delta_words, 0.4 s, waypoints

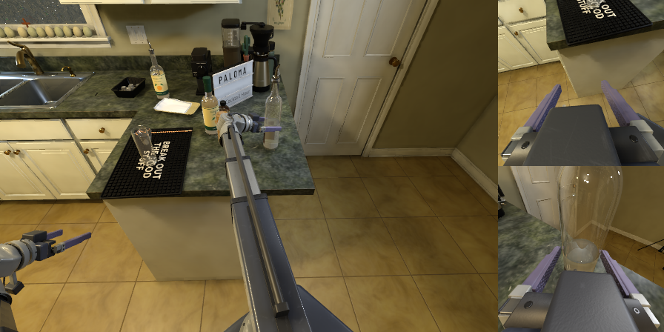R 97 553 864, 75 36 55, 59 0 -81, 80. L -530 627 374, 7 67 74, 100 1 -10, 80. Camera 678, 0 68 73, 100 0 0

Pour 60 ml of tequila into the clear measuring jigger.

R right 16 away 11 tipleft 1 close 40 L near 1
